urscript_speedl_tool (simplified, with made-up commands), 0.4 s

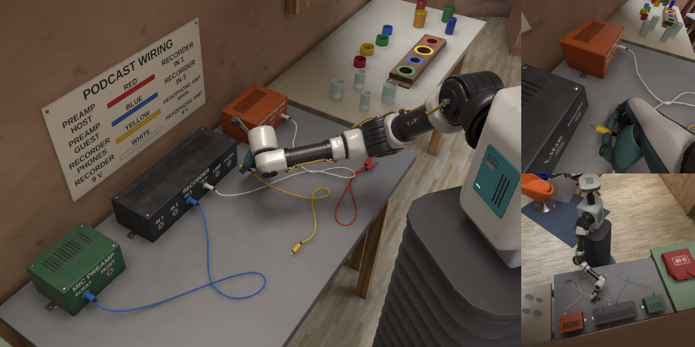R -47 1059 1172, -49 87 1, 52 28 80, 0, tips 18 35 106, 19 56 108, 7 45 63, -10 43 56, -22 42 51. Base. Camera 1106, 0 67 74, 100 0 0

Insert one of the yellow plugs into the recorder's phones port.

speedl(in_tool([0.037, 0.019, 0.049, -0.02, 0.01, 0.09]), a=5)
rq_move(254)
set_thumb([0.000, 0.000, 0.000])
set_index([0.000, 0.000, 0.000])
set_middle([0.000, 0.000, 0.000])
set_ring([0.000, 0.000, 0.000])
set_little([0.000, 0.000, 0.000])
set_base([0.000, 0.000, 0.000])
